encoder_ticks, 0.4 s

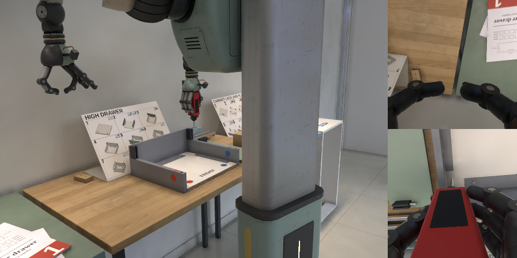R joints 92 32 -112 72 -70 8 28, 621 -261 244, 0 0 -100, -22 97 0, 36, tips 0 -28 144, 23 25 146, 0 26 146, -23 20 146. L joints 130 66 -126 122 -82 13 67, 432 359 400, 1 -1 -100, -27 96 -1, 16, tips 0 18 129, 23 -103 129, 0 -16 130, -23 -103 129. Torso joints 912. Base. Camera -609 611 521, 79 -56 -24, -59 -81 -4
3092,2409,776,2865,1247,2136,2368,36,0,-28,144,23,25,146,0,26,146,-23,20,146,3528,2803,609,3436,1113,2194,2815,16,0,18,129,23,-103,129,0,-16,130,-23,-103,129,912,0,0,2048

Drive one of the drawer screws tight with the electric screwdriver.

3037,2275,786,2736,1268,2142,2381,21,0,0,133,23,10,142,0,9,141,-23,7,142,3529,2803,611,3438,1112,2196,2817,17,0,18,129,23,-103,129,0,-16,130,-23,-103,129,911,0,0,2048
